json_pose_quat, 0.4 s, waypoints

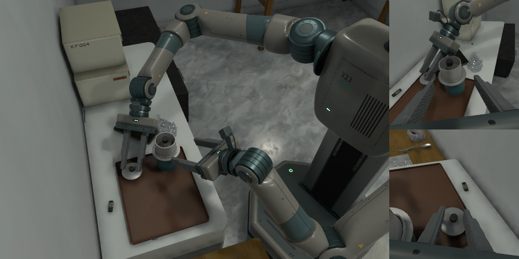R 668 -366 46, 56 51 -66, 67 -74 0, 41. L 527 -248 143, 16 -83 -53, -98 -19 0, 88. Camera 862 230 913, -40 -52 -75, -80 60 1
{"right": {"position": [0.668, -0.366, 0.046], "rotation": [0.149, -0.849, -0.327, -0.387], "gripper": 0.041}, "left": {"position": [0.527, -0.248, 0.143], "rotation": [0.308, 0.674, -0.556, 0.375], "gripper": 0.088}}

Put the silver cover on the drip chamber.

{"right": {"position": [0.668, -0.366, 0.043], "rotation": [0.148, -0.849, -0.327, -0.388], "gripper": 0.007}, "left": {"position": [0.526, -0.248, 0.143]}}
